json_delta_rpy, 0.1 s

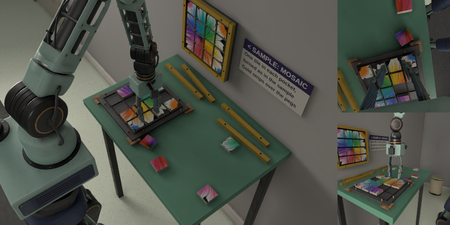R 397 101 57, 1 -1 -100, -100 1 -1, 54. Base. Camera -58 -628 1035, 39 53 -75, 80 -60 0

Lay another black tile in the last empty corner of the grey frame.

{"arm": {"position": {"x": -1.4, "y": -15.4, "z": 4.2}}}
